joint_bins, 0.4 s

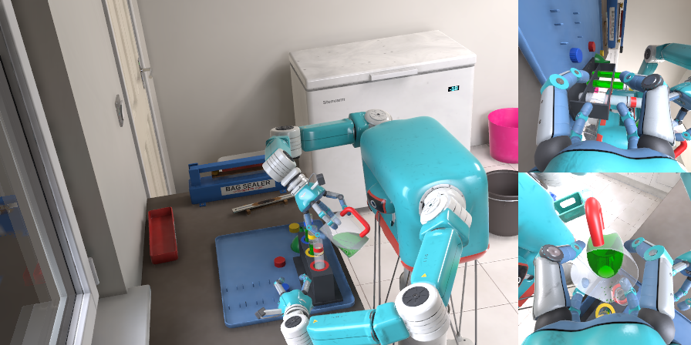R joints 100 14 -60 77 131 -72 90, 309 173 242, -55 53 -64, 78 6 -62, 73, tips 0 -42 123, 43 0 123, 0 44 123, -45 0 123. L joints 55 74 -66 91 -8 66 -62, 446 234 103, -10 -98 -17, 69 -20 70, 59, tips 0 36 124, 37 0 123, 0 -37 123, -37 0 123. Torso joints 328. Base. Camera 594 1506 1134, -7 -88 -47, -98 14 -11

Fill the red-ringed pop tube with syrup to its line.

132 120 122 119 118 145 143 117 128 128 128 128 128 128 128 128 128 128 128 128 126 130 129 123 128 135 127 120 128 128 128 128 128 128 128 128 128 128 128 128 128 128 128 128
